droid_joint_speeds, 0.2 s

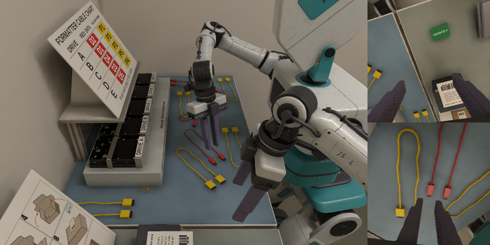R joints 114 25 -98 105 121 -75 -40, 369 -5 84, -12 24 -96, -90 -44 0, 23. L joints 151 70 -113 115 115 -100 30, 376 321 208, 25 -7 -97, 26 97 0, 90. Torso joints 245. Base. Camera 540 712 722, -8 -80 -60, -99 11 -1

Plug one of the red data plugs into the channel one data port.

[-0.01, -0.02, 0.00, -0.02, 0.01, -0.02, -0.02, 0.82, 0.00, 0.00, 0.00, 0.00, 0.00, 0.00, 0.00, 0.30, 0.000, 0.000, 0.000, 0.00]
